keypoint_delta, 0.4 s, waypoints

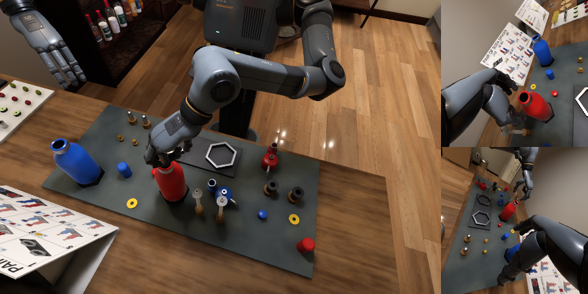R -399 396 512, -1 100 -1, 68 0 -73, 96, tips 17 -13 122, 29 106 123, 6 107 125, -18 107 121. L -98 455 282, -1 100 0, 88 1 48, 54, tips 17 -11 124, 27 -82 125, 6 -82 125, -13 -40 67. Base. Camera 704, 3 83 55, 100 -4 0

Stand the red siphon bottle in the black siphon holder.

R500500500t500500500i500500500m500500500r500500500 L473515497504500501496499497t500499500i500499500m500499500r500500501 B500500500
